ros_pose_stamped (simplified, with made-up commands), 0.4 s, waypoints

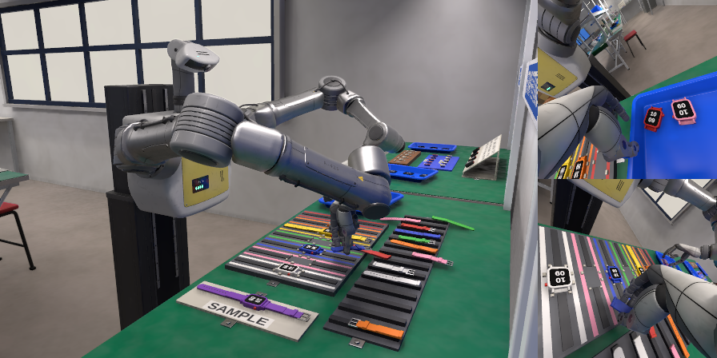R 564 -69 51, 6 3 -100, -64 77 -1, 16, tips 16 35 134, 25 67 135, 7 67 135, -11 47 60. L 428 341 45, 0 0 -100, 97 25 0, 27, tips 14 -21 134, 16 -81 135, 7 -47 80, -11 -43 71. Base. Camera 850 -956 444, -47 85 -24, 88 48 -1
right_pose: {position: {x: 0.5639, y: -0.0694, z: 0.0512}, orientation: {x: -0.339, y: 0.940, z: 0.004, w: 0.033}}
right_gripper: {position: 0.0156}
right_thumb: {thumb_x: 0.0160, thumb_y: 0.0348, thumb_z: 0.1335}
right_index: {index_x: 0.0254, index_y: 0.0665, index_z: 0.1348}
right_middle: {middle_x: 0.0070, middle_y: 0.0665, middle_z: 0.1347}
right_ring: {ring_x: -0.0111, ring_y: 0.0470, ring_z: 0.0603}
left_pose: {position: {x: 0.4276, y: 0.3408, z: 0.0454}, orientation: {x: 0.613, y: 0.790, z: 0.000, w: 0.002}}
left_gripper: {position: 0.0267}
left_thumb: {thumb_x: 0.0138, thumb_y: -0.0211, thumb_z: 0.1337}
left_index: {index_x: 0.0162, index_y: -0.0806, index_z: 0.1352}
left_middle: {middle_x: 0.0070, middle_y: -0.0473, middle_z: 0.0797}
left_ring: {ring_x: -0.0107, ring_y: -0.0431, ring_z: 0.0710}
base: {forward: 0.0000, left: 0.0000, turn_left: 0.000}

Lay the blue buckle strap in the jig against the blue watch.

right_pose: {position: {x: 0.5262, y: -0.0392, z: 0.0395}, orientation: {x: -0.040, y: 0.998, z: 0.001, w: 0.048}}
right_gripper: {position: 0.0011}
right_thumb: {thumb_x: 0.0168, thumb_y: 0.0444, thumb_z: 0.1309}
right_index: {index_x: 0.0247, index_y: 0.0624, index_z: 0.1336}
right_middle: {middle_x: 0.0066, middle_y: 0.0624, middle_z: 0.1330}
right_ring: {ring_x: -0.0110, ring_y: 0.0464, ring_z: 0.0602}
left_pose: {position: {x: 0.4111, y: 0.4075, z: 0.0459}, orientation: {x: 0.303, y: 0.953, z: 0.000, w: 0.001}}
left_gripper: {position: 0.0264}
left_thumb: {thumb_x: 0.0139, thumb_y: -0.0212, thumb_z: 0.1337}
left_index: {index_x: 0.0162, index_y: -0.0803, index_z: 0.1352}
left_middle: {middle_x: 0.0070, middle_y: -0.0470, middle_z: 0.0796}
left_ring: {ring_x: -0.0107, ring_y: -0.0431, ring_z: 0.0711}
base: {forward: -0.0001, left: 0.0000, turn_left: 0.000}
